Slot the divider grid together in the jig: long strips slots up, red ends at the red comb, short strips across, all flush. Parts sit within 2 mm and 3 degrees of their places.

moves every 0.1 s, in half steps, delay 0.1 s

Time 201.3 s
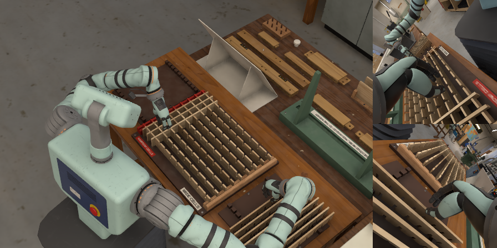C552 R570881461499600500439500580012t513527604i518551605m504552606e543846387 L473860528500600500440500580020t512477604i518444605m503445605e400850568

R497510499499502498500
R497524499
R496526499
R496522499t500503500i500497500m500496500
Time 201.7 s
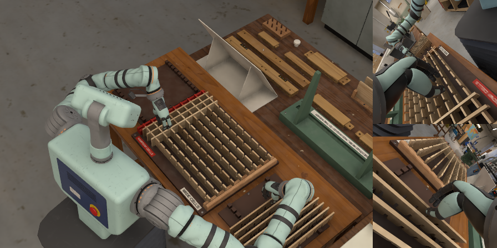C552 R570885460500600499440500580012t513527604i518551605m504552606e543848387 L473860528500600500440500580020t512477604i518444605m503445605e400850568

R497514499t500505500i500495500m500494500
R497506499t500505500i500495500m500494500
Rt500505500i500495500m500494499
Rt500499500i500495500m500499499
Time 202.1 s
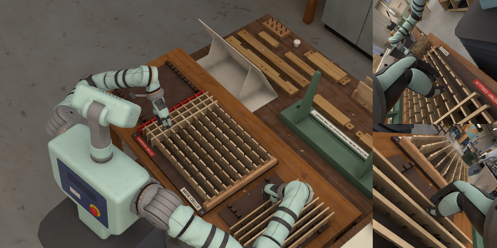C552 R570888460500600499440500580004t513531605i518547606m504547606e542850387 L473860528500600500440500580020t512477604i518444605m503445605e400850568

Rt500504499i499497499m500498499
Rt501509496i499496497m500497498
Rt501513495i499495497
R498494501m500497498
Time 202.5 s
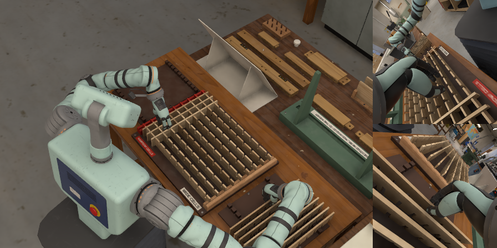C552 R570889460500600499440501580002t513531604i518546605m504546605e542850387 L473860528500600500440500580020t512477604i518444605m503445605e400850568

R498486501i500493497m500496498
R496474499t501510497
R496456499
R497442499
